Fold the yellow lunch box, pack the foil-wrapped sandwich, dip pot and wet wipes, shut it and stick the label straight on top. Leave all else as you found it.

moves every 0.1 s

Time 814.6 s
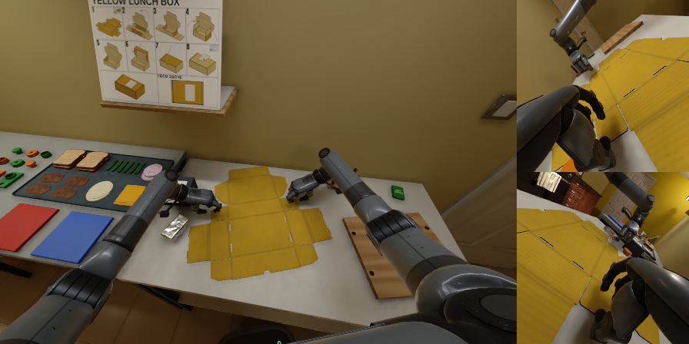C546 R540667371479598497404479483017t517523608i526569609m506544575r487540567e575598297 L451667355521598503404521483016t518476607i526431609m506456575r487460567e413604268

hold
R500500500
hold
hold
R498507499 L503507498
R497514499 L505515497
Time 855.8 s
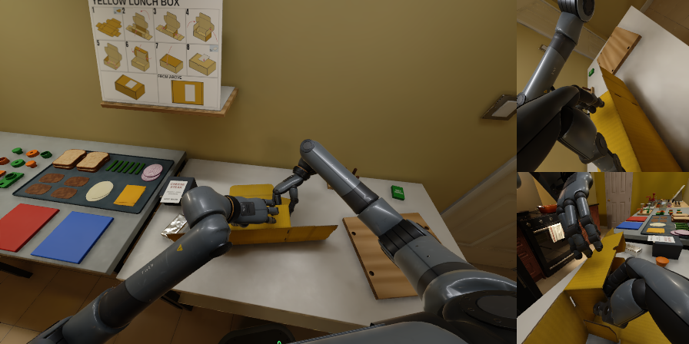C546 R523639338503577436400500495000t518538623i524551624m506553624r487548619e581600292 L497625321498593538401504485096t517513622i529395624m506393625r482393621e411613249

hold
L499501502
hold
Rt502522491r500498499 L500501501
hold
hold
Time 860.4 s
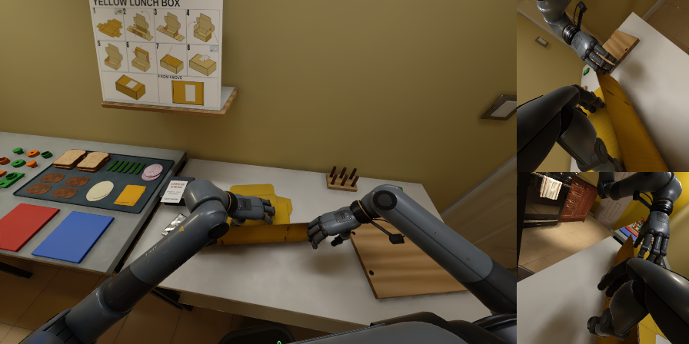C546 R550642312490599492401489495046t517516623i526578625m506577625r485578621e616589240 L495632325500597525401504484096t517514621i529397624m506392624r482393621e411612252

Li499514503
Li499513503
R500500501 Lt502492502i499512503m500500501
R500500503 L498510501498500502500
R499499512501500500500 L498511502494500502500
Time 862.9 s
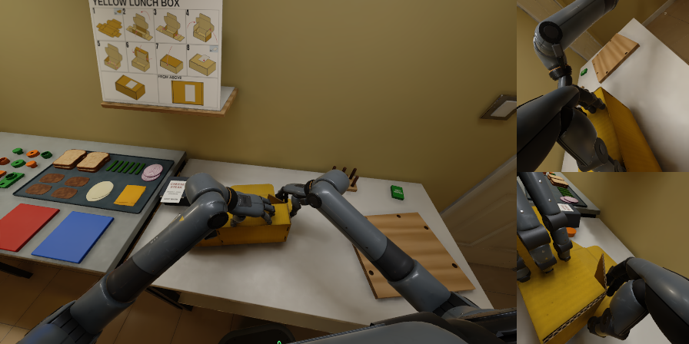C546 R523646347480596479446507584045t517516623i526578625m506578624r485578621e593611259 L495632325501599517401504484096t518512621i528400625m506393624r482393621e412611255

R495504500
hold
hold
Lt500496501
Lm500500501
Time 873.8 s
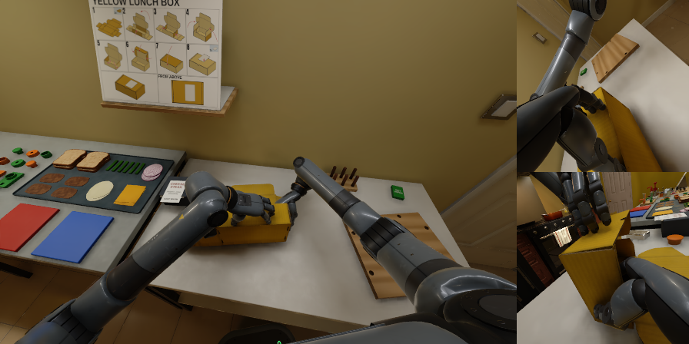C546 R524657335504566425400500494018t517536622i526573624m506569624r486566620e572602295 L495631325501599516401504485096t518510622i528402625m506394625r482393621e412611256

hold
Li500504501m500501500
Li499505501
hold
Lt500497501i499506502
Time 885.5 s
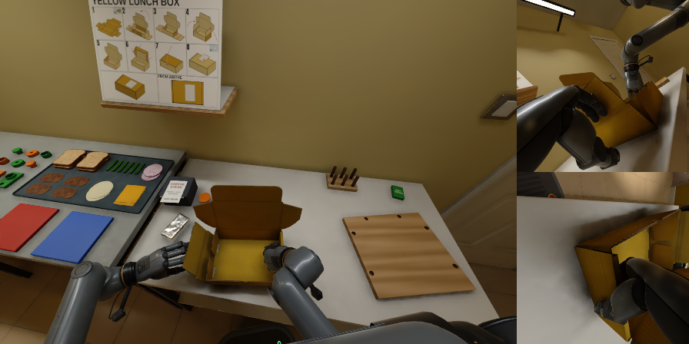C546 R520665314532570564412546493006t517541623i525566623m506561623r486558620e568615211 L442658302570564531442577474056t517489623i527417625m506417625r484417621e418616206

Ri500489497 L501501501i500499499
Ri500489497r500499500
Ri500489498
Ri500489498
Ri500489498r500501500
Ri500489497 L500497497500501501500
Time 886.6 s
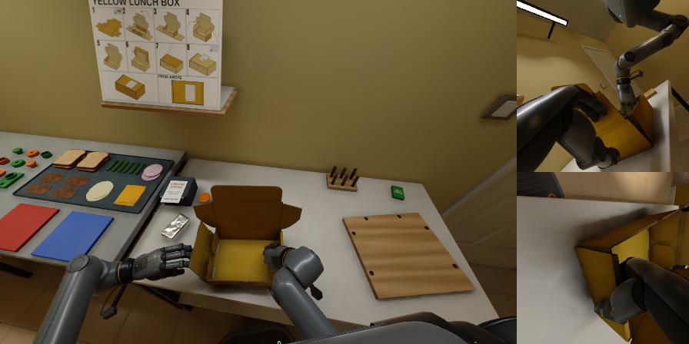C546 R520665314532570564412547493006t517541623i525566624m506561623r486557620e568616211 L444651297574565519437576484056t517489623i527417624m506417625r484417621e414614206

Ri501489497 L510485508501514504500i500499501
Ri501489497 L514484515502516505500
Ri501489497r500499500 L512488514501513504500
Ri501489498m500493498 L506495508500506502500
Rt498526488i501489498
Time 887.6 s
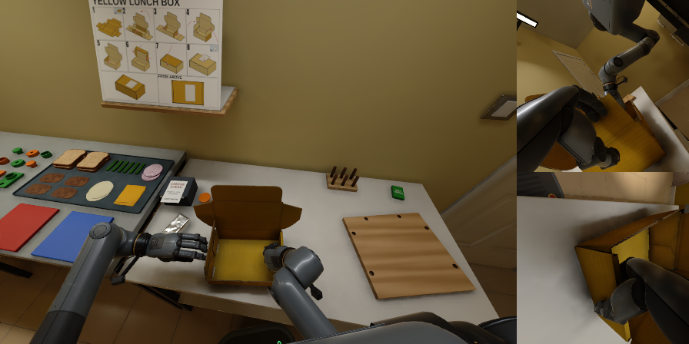C546 R520665314532570564412547493006t517541623i525567623m506561623r486558620e568616211 L453646303566575505425566505056t517489623i527417624m506417625r484417621e408614219

Ri501489498 L523505506505502513500
Ri501489497r500501500 L522508505505500515500
Ri501489497 L520511504505499515500
Ri501489497 L518514504505497516500
Ri501489498r500499500 L514517504505496518500
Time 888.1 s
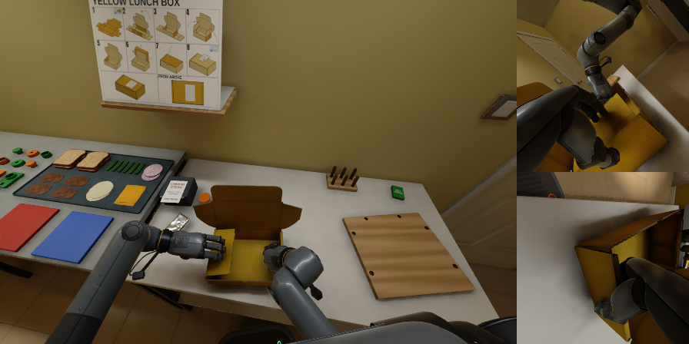C546 R520665314532570564412547493006t516541623i525567623m506561624r486558620e568616211 L463652305542590513409541508056t517489623i527417624m506417625r484417621e408614219

Ri501489498 L509520505509496520500i500499501
Ri501489497 L504520507514495521500
Ri501489497r500501500 L499519508518494521500
Ri501489497 L494518509521493519500i500503500
Ri501489498 L494517511521494516500
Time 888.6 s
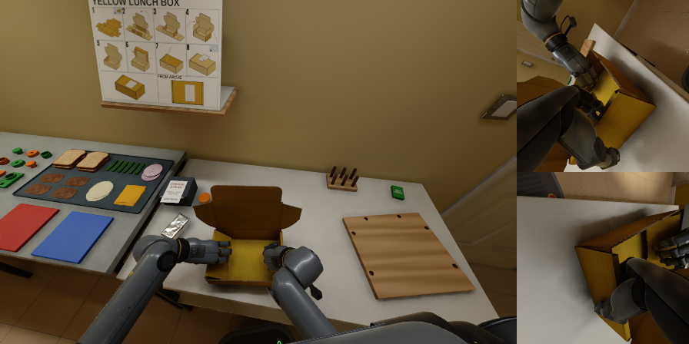C546 R520665314532570564412547493006t516541623i525567623m506561624r486558620e568616211 L463663310505590543400504504057t517489623i527414625m506417625r484417621e410614211

Ri501489498r500499500 L500514514518497514500i500504500
Ri500489497 L503510512512499511500i500504500
Ri500488497 Li500504500
Ri500488497r500501500 L499502502
Ri500489497 Li500503500
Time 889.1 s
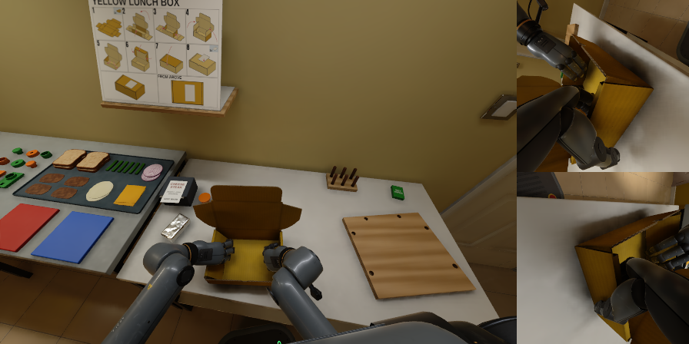C546 R520665314532570564412547493006t517541623i525567623m506561624r486558620e568616211 L463666314494583556400492502056t517489623i527417625m506417625r484417621e414615208

Ri501489497
Ri501489497r500499500
Ri500489497
Ri500488498 Lt500495500i500501500m500505500r500505500
Ri500488498r500501500 Li500500499
Rt498526487i500488497 Lt500495500i500499500m500505500r500505500
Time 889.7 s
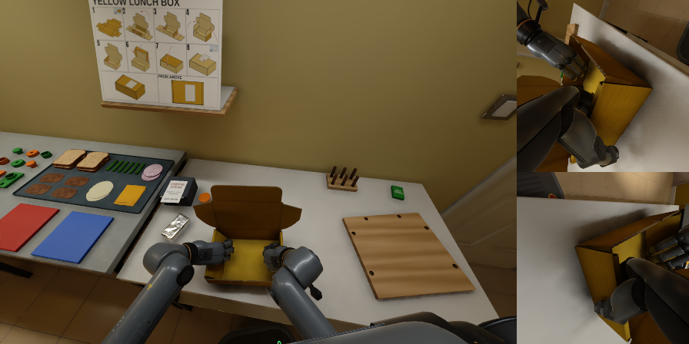C546 R520665314532570564412547493006t517541623i525567624m506561624r486558620e568616211 L463666315494583556400492502050t517485623i527416624m506421625r485421621e414615208

Ri501488497 Lt500496500i500501500m500505500r500505500
Ri501488497r500499500 Lt500496500m500505500r500505500
Ri501489497 Li500501500m500501500r500505500
Ri501489497 Lt500497500r500505500
Ri501488497r500501500 Lt500497500r500505500
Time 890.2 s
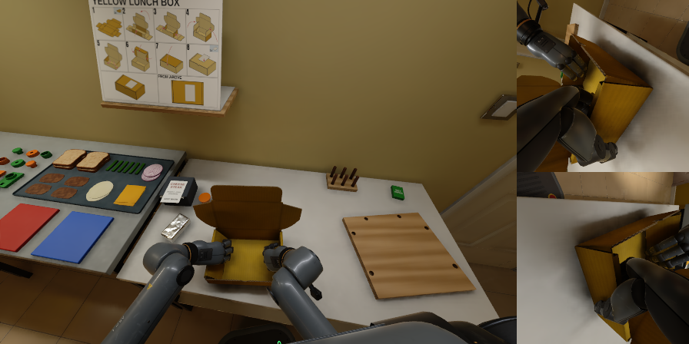C546 R520665314532570564412547494006t517541623i525567623m506561624r486557620e568616211 L463666315494583556400492502044t517481623i527416624m506423625r485429621e414615208

Ri500488497 Lt500497500r500505500
Ri501488497 Lt500497500r500505500
Ri501488497r500499500 Lt500497500r500505500
Ri501489497 Lt500497500r500505500
Ri501488497 Lt500497500r500500499
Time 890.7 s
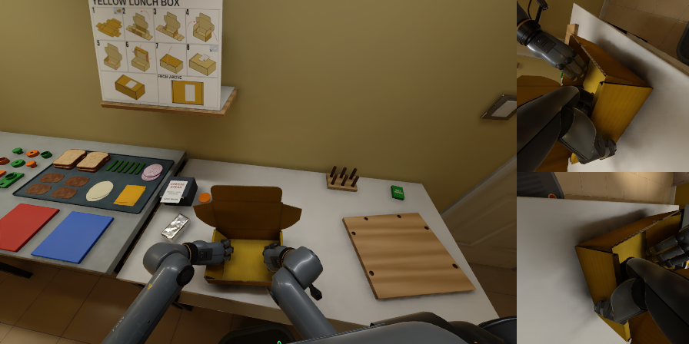C546 R520665314532569564412547494006t517541623i525567623m506561624r486557620e568616211 L463666315494583556400491502040t517476624i527416624m506423625r486434621e414615208

Ri501488497r500501500 Lt500497500r500499499
Ri501488498 Lt500497500
Ri501489497 Lt500497500
Ri501488497r500499500 Lt500497500
Ri501488497 Lt499497500r500499500
Ri501489497 Lt500492498i499507500m500504499r499493500
Ri501489497r500501500 Lt502481493i499514499m500507498
Ri501489497 Lt503472489i499519498m500510497
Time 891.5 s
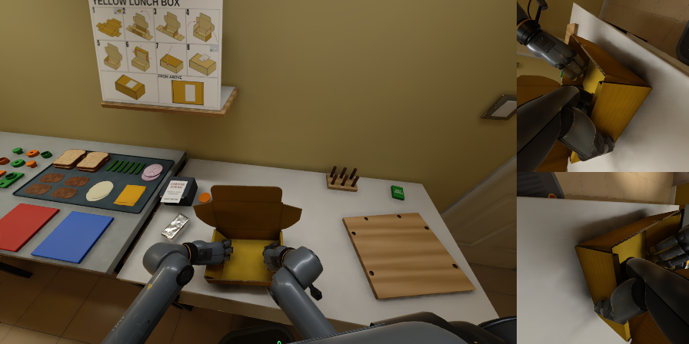C546 R520665314532569564412547494006t517541623i525567623m506561624r486557620e568616211 L463666315494583556400491502030t517470623i527421624m506426624r485428621e414615208

Ri501489498 Lt503477491i499512498m500506498r500500501
R501503499499500499500i501489498r500499500 L503499500500500499500t503478491i500508499m500503499r500504500
R500501499499500502500i501489498 L503498500500500497500r500503499e502501498
R499499499499500504500i501489497 L502498499500501496500t503477491i499510498m500506499r500505499
R499498500499500506500i501489497r500501500 L502498499500501496500i499512497m500507499
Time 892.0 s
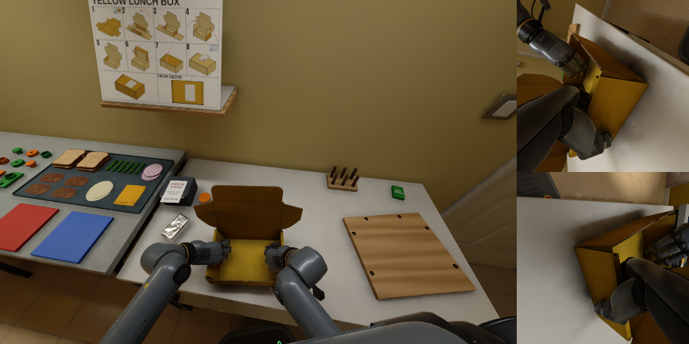C546 R520664313529571564410542494006t516541623i525566623m506561624r486557620e569615210 L462666314496583556400494502018t517463621i526427624m506431623r485430620e414615208

R498499500499501509500i501490497 L501498500500500496500t503477491m500508499
R498500499498501511500i501490497 L502499500499500495500t503477491i499511498m500508499r500503500
R498501499498500511500i501491497r500499500 L503499499499500495500t503477490m500508498
R498501500498500512500i501491498m499493497 L503499500500500496500t504477490r500502500
R497500501498500513500i501491498m499493497e508497500 L503499500500500496500t504477490r500502500
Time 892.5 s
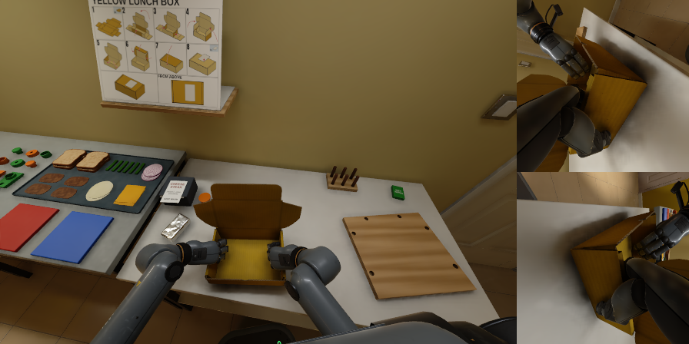C546 R520664314515577561403523495005t513541623i525564623m506561624r486558620e574613209 L461666315502583555400501502010t516461621i525434623m506435623r486435620e412614208

R497500501498500513500i501492498m499493497 L503499500499500495500m500507497r500502500
R497501500498500513500t503526488i501493498m499493497 L502499499499500495500r500503500
R497501500498500513500i501493498m499493497 L503499499499501495500
R498501500499500510500i501494498m499493497r500496499 L504499499500501496500t505477490i500506498m500508497r500503499
R497500500t505526488i501495499m499493497r500495498 Lr500504499
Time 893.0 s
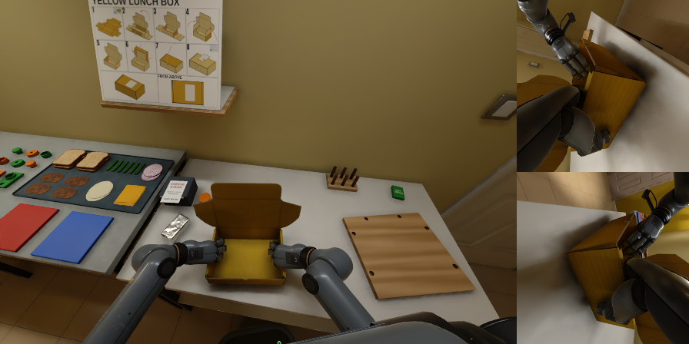C546 R520665314499581559400502495004t512541623i525563623m506561624r486561621e581611209 L460666315507584554400507502005t516458621i525437623m506437623r486436621e410613208

R496500500499500502500i501495499m499493497 Lm500507498
Ri501495499m499493497
Rt506526488i501495499m499493497r500494498 Li500503499r500504499
R497500500504501501500t503514495i501498499m500496498r500497499 L505501499505499501500m500507497
R497500502512504501500t499500500i500500499m500499500r500500501 L504504498516498506500
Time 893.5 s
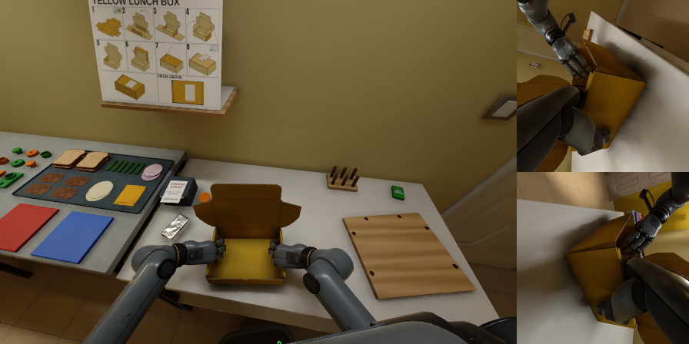C546 R520665314499580561400501497005t513541623i525562623m506562624r486561621e580610208 L460666315506582557400506502004t516458621i525438622m506437623r486437621e411613206

R496501502513504501500t500501500i500499500r500499500 L504505497517498507500
R497502500507502501500 L503507497509499503500t504480491r500504499e510501488
R498504501 L502509499
R499507502i500498500 L502511500m500508496
R499508501t501507498i500496500 L501514499501501500500t504478490i500507498m500506498r500503499
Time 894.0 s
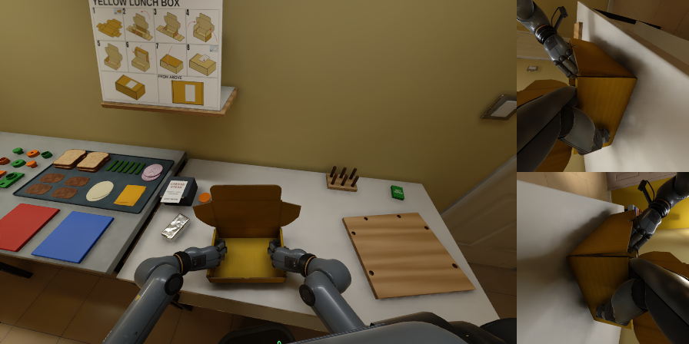C546 R519666316500572570400500501008t511536624i525561623m506561624r486560621e577609205 L460667315500573568400500500004t516458621i525437622m506437623r486437621e414613202

R499511500t501508498i500496500 L501516499
R499512501t502509498i500496500 L501517500
Rt503510497i500497499m500499500 L501517500
Rt504511497i500497499m500498500r500499500
R500510501t505512497i500497499 Lt505479490
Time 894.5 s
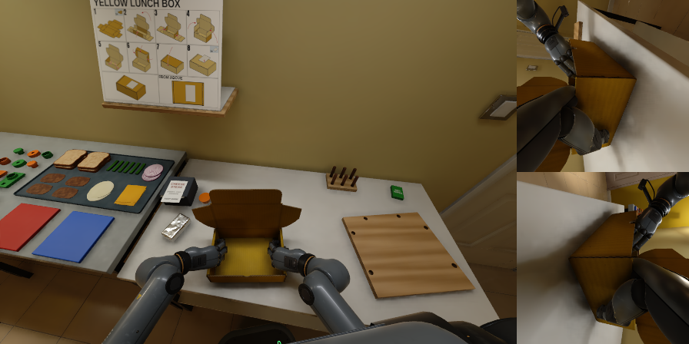C546 R519667316501573569400499502006t510536624i524558623m506560624r486560621e577610207 L460667316500573568400500499004t514458621i525437622m506437623r486437621e414613203

Rt505513496 Li500506499
Rt506514496i500496499
Rt506515496r500499500
Rt506516496
R499510501t507512496i500499499m500503500r500503500 Lt503489496i500503499m500503499r500501500
R499512501t507512495i500500499m500504500 Lt501500500i500500499m500501500r500501500
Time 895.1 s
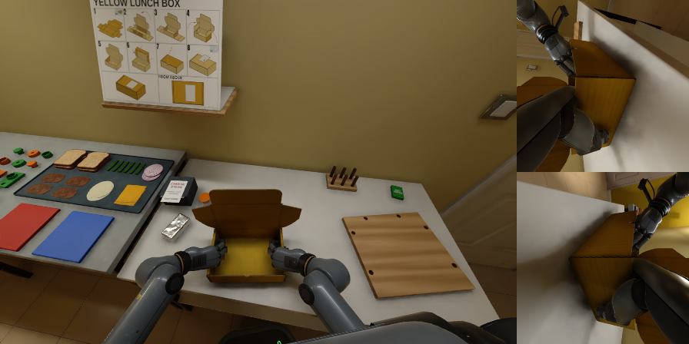C546 R519667316501573569400499502006t510537624i525558624m506560625r486560621e577610207 L460667316500573568400500499004t514458621i525437623m506437624r486437621e414613203

Rr500503499 Lt500499500i500499500m500499500r500499500
R499512501t506513495i500500499m500501500r500501500 L501515500t500499499i500500501m500499500r500499500
Rt506513495i500500499 Lm500499500r500500499
Lt501496499i500502500m500502500r500501500
Li500503499m500503500
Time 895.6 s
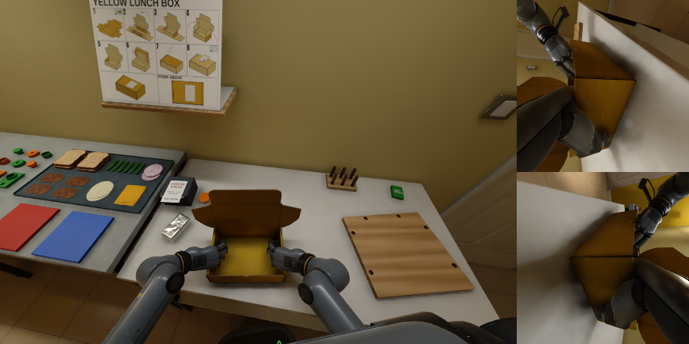C546 R519667316501573568400500502008t512537622i525559622m506563625r486563621e577610207 L460668316500575567400501500008t513462622i525438623m506437624r486437621e414614203

Lt502494499i500504499
Lt502493499
Rt505513496i500500501 Lt502492498i500503500
Lt503492497i500504499
R499508500t506501500i501506502m500495500r500495500e500499498 L500510501t505492498i500500501m500501500r500504500
R500502500t505498501 L500504500t506482493i500506498m500505498
R501499503t503498501i500503501m500498500 L501501504t507473488i499512496m500508497
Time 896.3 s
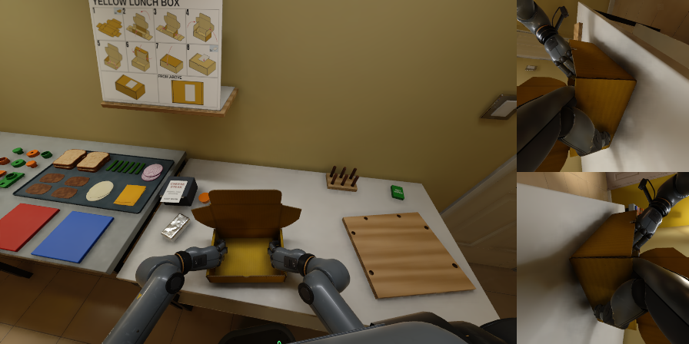C546 R519667315501573568400500502010t516535623i525564624m506560625r486560621e576610205 L461667315500574567400500500005t514461622i525439624m506439624r486439621e414613202

R504499509t502510497i499494499m500499499 L504501510r500505498
R508500519502500500500t502522492i499487496m500496497r500496499 L508501520504502500500
R512501531501501500500t503528488i499485495m500494497r500495498 L512502533t505476489e507511530
R513502537t503524490i499490496m500494497 L514502541i499510496e510512537
R513502538500501500500m500493497 L514503541502502499500t505477490m500506498r500504499e509510539
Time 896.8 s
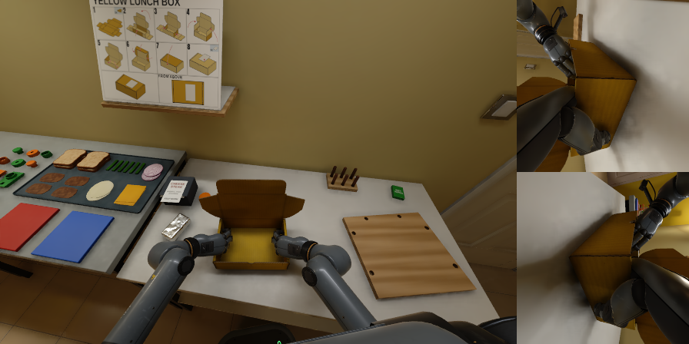C546 R524666327502572569400500502004t517538623i525558623m506559624r486559621e579614215 L465667328501573568400499501004t515460622i525440623m506439624r486440621e417618214

R512502535t503522491i499491497 L514502539t505478491i499509497
R512501533501501501500t503521491i499492497m500494497 L513502536502502500500t504479491
R511502532501501501500t503520492m500495498e504505526 L513502535t504480491i499508497
R511502532501501501500t503519492i499493497 L512502535502502499500t504481492
R509502525t503518493i500494498m500496498 L510502527i499508497m500505498
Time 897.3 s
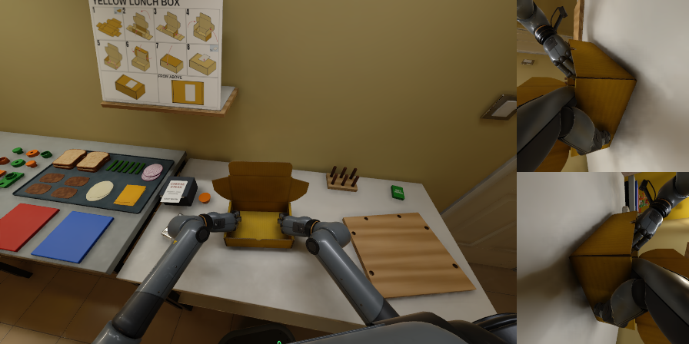C546 R530666345504572569400500505004t517538623i525558623m506559624r486559621e582617230 L472667347503573568400500504004t515460622i525440623m506440624r486440621e421620235

R504502512r500496498 L505502514i499507498
Rt502517493 Lt503482493
hold
hold
R500501500t501509497i500497499m500498499r500498499 L501501500t502491497i500503499m500503499r500502499
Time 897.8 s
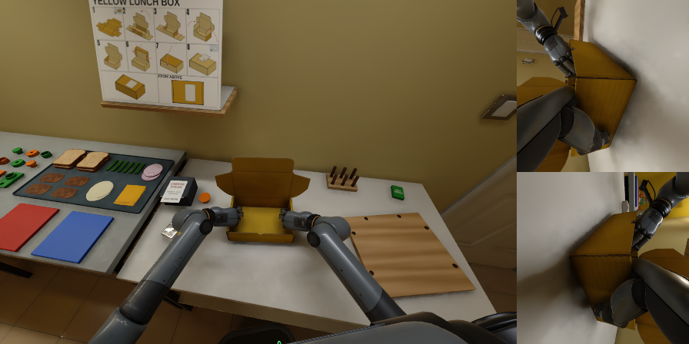C546 R532666349504572569400500505005t517538623i525559623m506559624r486559621e583618233 L473667351503573568400500505004t514461622i525440624m506439624r486440621e422620238

R500499500t501500500i500501500m500500501r500500501 L501499500t501500500i500499500m500500501r500500501
Rt500499500m500501500r500501500 Lt500501500m500499500r500499500
R499500499t500499500i500502500m500502500r500502500 Lt500501500i500498500m500498500r500498500
Rt500499500i500502500m500502499r500502499 Lt500501499i500498500m500498499r500497499
Rt500498500i500503500m500503500r500503500 Lt500502500i500497500m500497500r500497500
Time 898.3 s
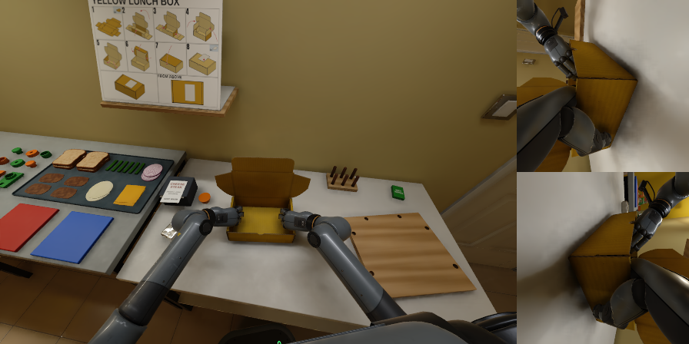C546 R531666348503572569400500505010t517535623i525561624m506561624r486561621e583617233 L473666350503573569400500505010t515463623i525437624m506437624r486438621e422620237

R500500500500500500500t500489500i501509501m500508500r499509500 L500501500501500500500t501512500i501491500m500492500r499492500
R500500500t500486500i501511501m500509501r499510500 Lt501515501i501490501m500491501r499491500
Rt500489500i501507500m500507500 Lt501512501i501493501m500494500
R500498499t500495500i500503500m500504500 L500498499500500500500t501506500i500499500
R499488499498499500500 L500489496499499500500i500501500
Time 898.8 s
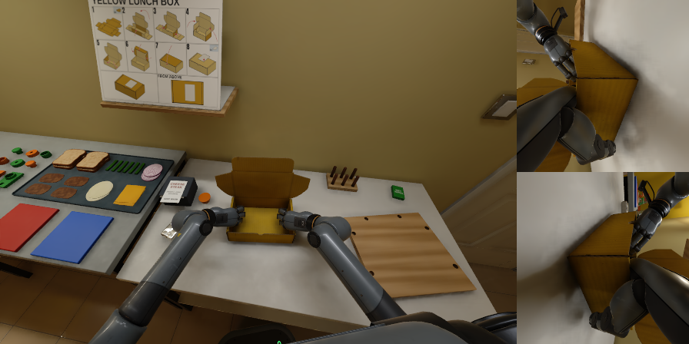C546 R531665348503572569400500505033t517522623i526571624m506571624r485572621e583617232 L473666350503572569400500505033t516478624i526428625m506428625r485428621e422620237

R499477498497498501500 L501478493497499499500
R500468495496498504500e510495501 L500470490495499496500e498500494
R503465490494499508500e512494498 L497466488493500493500e495499494
R507461484492499511500e517490493 L493461483492500490500e489497493
R509461481492499512500e518488490 L490461481491501488500e487496492
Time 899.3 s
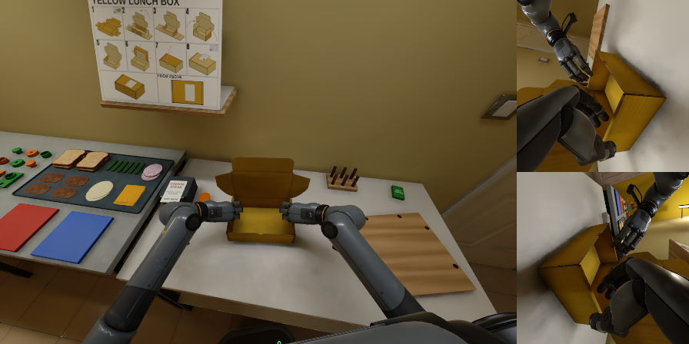C546 R532648343494578562401490503034t517521623i526572624m506572624r485572621e589614231 L472650343510579561401510503033t516478623i526428625m506428624r485427621e419619233

R507475487494500508500e511492493 L493474488494501492500e491497496
R502492496498500503500 L498492496
hold
R500501501
R502500500498500501500 L497500502499501500500t500503500i500496500m500496500r500497500
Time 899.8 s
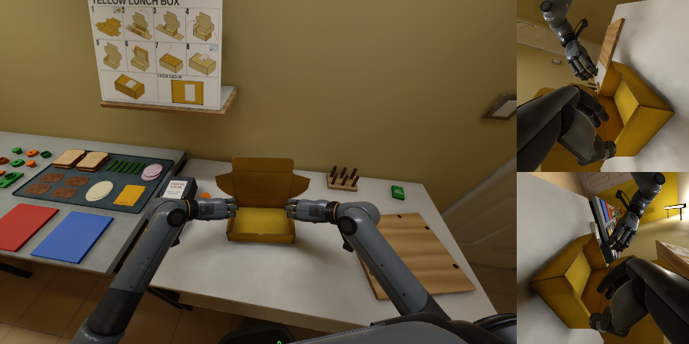C546 R534642339488581558402483503034t517521623i526572624m506572624r485572621e592612229 L470643340516581557402517503034t516479623i526428625m506428624r485427621e417619232

R512498502492498503500 L482496511495505503500t500509500i501491500m500491500r499492500
R523496505485496505500 L465493520490509505500t500514500i501486500m500486500r499488500
R527495508481495506500 L455495516487510506500t500517500i502484500m500484500r499486500
R528494509480495506500 L450498505487511507500t500517500i502484500m500483500r498483500
R528493507480495506500 L446498495487511507500m500489500
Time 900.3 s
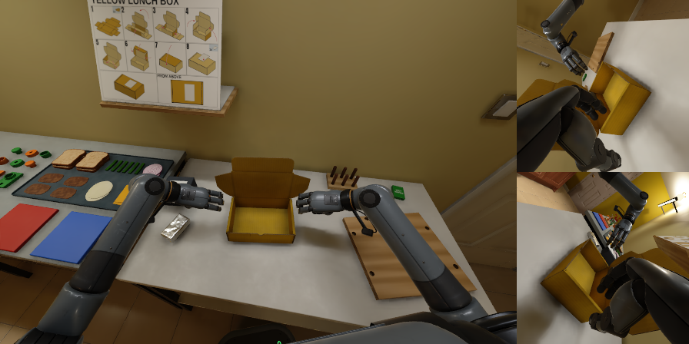C546 R545640341477591533403475502034t517521623i526572624m506572624r485572621e600608241 L452642345516591539402510516072t516497623i528409625m506409625r484410622e406610247

R528492505481496507500 L441498489487511506500e480479517
R528493505481496507500 L442500486487511506500
R525495506482496506500 L447502486487511507500
R516497505489497503500 L456503489487512507500
L468504492487511507500e492480520
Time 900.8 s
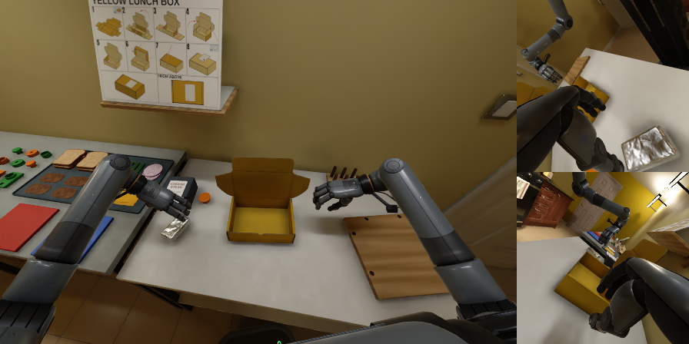C546 R557637343466594502406466504034t517521623i526572624m506572624r485572621e603603256 L422642338510598514407505536083t516504623i528404625m506403625r483403621e396599256

R500500499499500500500 L482508494490508506500e493482517
L492515497494505504500e499490511
L498527499
L500535500
L501524500
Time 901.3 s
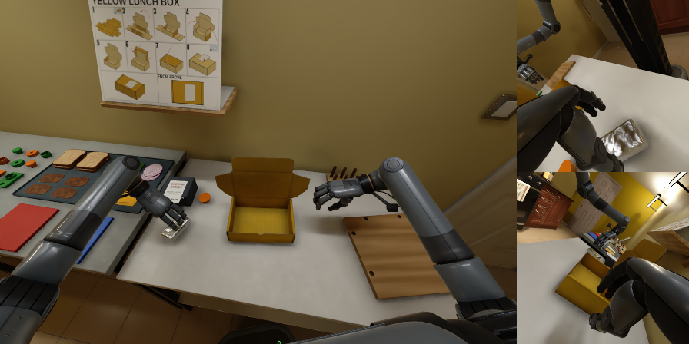C546 R557637343466594501406466504034t517521623i526572624m506572624r485572621e603603257 L417653336506600503410504543083t516503623i528404625m506403625r483403621e397595262

L501508500
hold
hold
hold
L501511503500502500500
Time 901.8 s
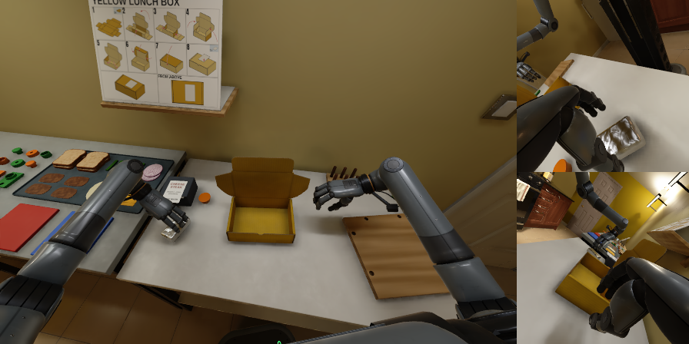C546 R557637343466594501406466504034t517521623i526572624m506572624r485572621e603603257 L417655336505600503410503543083t516503623i528404625m506403625r483403621e398596263

L502522505500504500500
L502524504500503500500
L501521502500502500500
L500518500
L500515500
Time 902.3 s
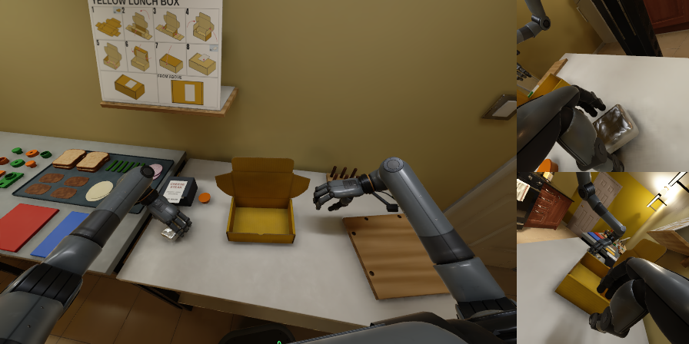C546 R557637343466594501406466504034t517521623i526572624m506572624r485572621e603603256 L418667337506600502412504547083t516503623i528404625m506403625r483403621e403597268

L499508500
hold
hold
hold
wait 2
L500500499
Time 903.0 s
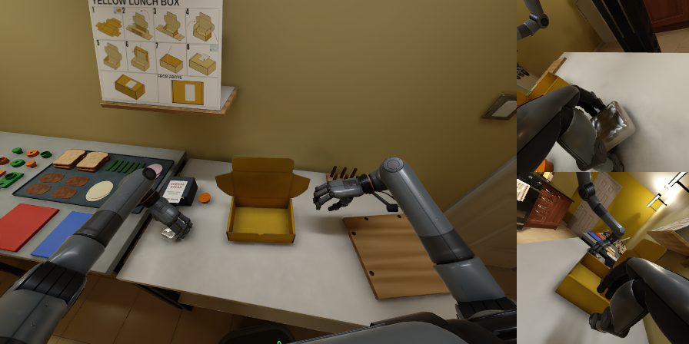C546 R557637343466594501406466504034t517521623i526572624m506572624r485572621e603603257 L418669338506600503412504547083t516503623i528404625m506403625r483403621e404597268

hold
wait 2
Lt501493500i500505500m500505500r500504500
hold
Lt500494500i500505500m500505500r500504500
Lt500494500i500505500m500505500r500504500
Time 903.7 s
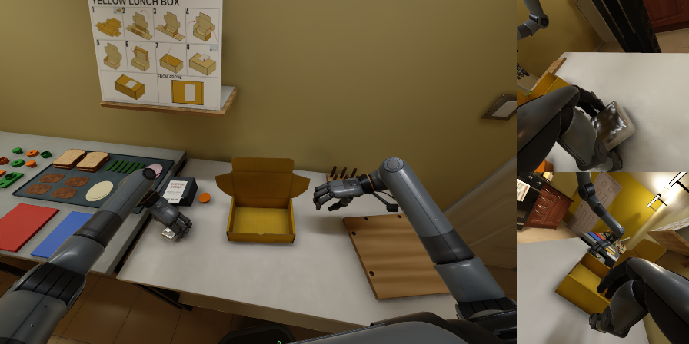C546 R557637343466594501406466504034t517521623i526572624m506572624r485572621e603603257 L418669337506600503412504547072t517497623i528409625m506408625r483407621e404597268

Lt500494500i500505500m500505500r500504500
Lt500494500i500505500m500505500r500504500
Lt500495500i500505500m500505500r500504500
Lt500495500i500505500m500505500r500504500
Lt500496500i500505500m500505500r500505500
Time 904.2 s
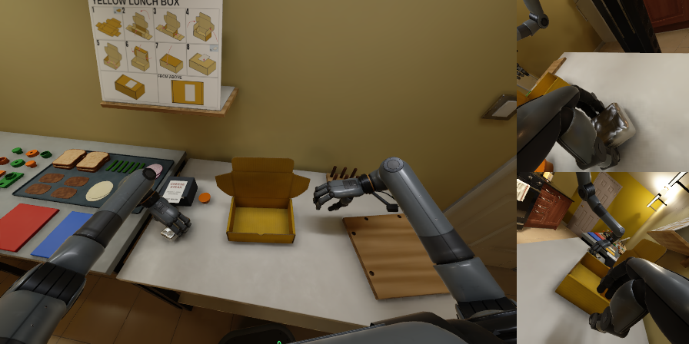C546 R557637343466594501406466504034t517521623i526572624m506572624r485572621e603603257 L418669337506600503412504547057t517489623i527416625m506416625r484413621e404597268

Lt500501500i500501500m500501500r500505500
Lt500497500i500501500r501507500
Lt500492500i500503500m500501500
Lt500488500i500505500m500502500r500501500
Lr500502499
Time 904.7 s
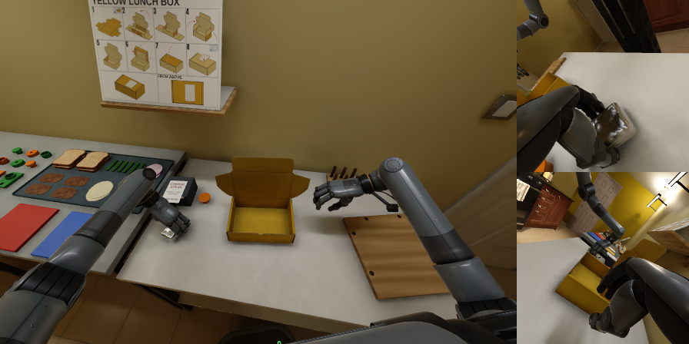C546 R557637343466594501406466504034t517521623i526572624m506572624r485572621e603603257 L418669337506600503412504547054t517488624i527418625m506417625r484418621e404597268

Lt500489499i500507499m500504499
hold
hold
L500488500
L500473500
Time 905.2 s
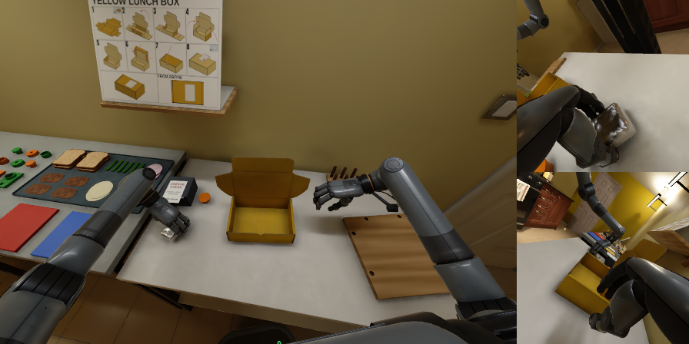C546 R557637343466594501406466504034t517521623i526572624m506572624r485572621e603603256 L418667337505600502412504547052t517487624i527419624m506418624r484418621e403597267

L500456500
L501446499
L501451500500499500500e484488494
L504466500500497500500e484485496
L516482499500495499500e490493495
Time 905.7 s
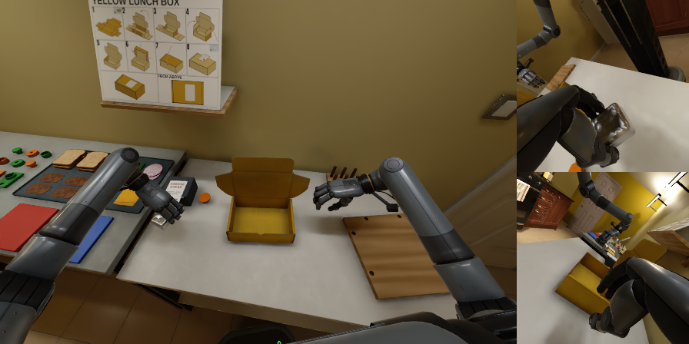C546 R557637343466594501406466504034t517521623i526572624m506572624r485572621e603603257 L419644337505600503411503546052t517487624i527419624m506418624r484418621e394592264

L532494498500492499500
L551500497500491500500
L566499497500491500500
L578499495500491499500
L585499495500491499500
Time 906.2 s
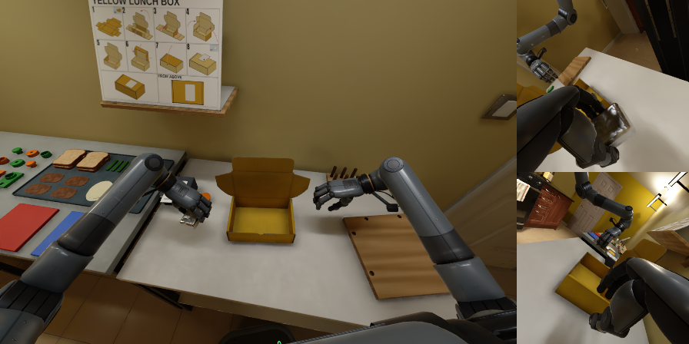C546 R557637343466594501406466504034t517521623i526572624m506572624r485572621e603603257 L448642336504600504405503531052t517487624i527419624m506418624r484418621e399598261

L589500495500491499500
L586499495501491500500
L581499495501490500500
L572499495501490499500
L555499497501491499500
